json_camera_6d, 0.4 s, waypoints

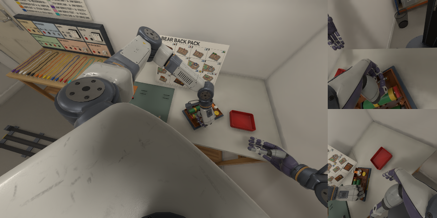R 381 151 471, -74 -26 62, 66 -10 75, 96, tips 15 -12 123, 21 106 124, 4 106 125, -13 107 122, -28 104 102. L 213 76 656, -9 33 94, -49 -84 24, 0, tips 18 -37 105, 19 -52 107, 6 -45 63, -10 -43 56, -22 -42 51. Base. Head 47 60. Camera 631, 0 -49 -87
{"right": {"position": [0.381, 0.151, 0.471], "rotation": [0.136, -0.960, -0.244, 0.659, -0.097, 0.746], "gripper": 0.096, "thumb": [0.015, -0.012, 0.123], "index": [0.021, 0.106, 0.124], "middle": [0.004, 0.106, 0.125], "ring": [-0.013, 0.107, 0.122], "little": [-0.028, 0.104, 0.102]}, "left": {"position": [0.213, 0.076, 0.656], "rotation": [-0.867, 0.437, -0.240, -0.490, -0.837, 0.243], "gripper": 0.000, "thumb": [0.018, -0.037, 0.105], "index": [0.019, -0.052, 0.107], "middle": [0.006, -0.045, 0.063], "ring": [-0.010, -0.043, 0.056], "little": [-0.022, -0.042, 0.051]}, "base": [0.000, 0.000, 0.000], "head": [0.826, 1.055]}

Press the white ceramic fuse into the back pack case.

{"right": {"position": [0.381, 0.151, 0.473], "rotation": [0.130, -0.962, -0.241, 0.652, -0.100, 0.751], "gripper": 0.096, "thumb": [0.015, -0.012, 0.123], "index": [0.021, 0.106, 0.124], "middle": [0.004, 0.106, 0.125], "ring": [-0.013, 0.107, 0.122], "little": [-0.028, 0.104, 0.102]}, "left": {"position": [0.212, 0.084, 0.669], "rotation": [-0.866, 0.435, -0.245, -0.489, -0.839, 0.239], "gripper": 0.000, "thumb": [0.020, -0.050, 0.098], "index": [0.022, -0.041, 0.099], "middle": [0.006, -0.045, 0.063], "ring": [-0.010, -0.043, 0.056], "little": [-0.021, -0.041, 0.052]}, "base": [0.000, 0.000, 0.000], "head": [0.826, 1.055]}
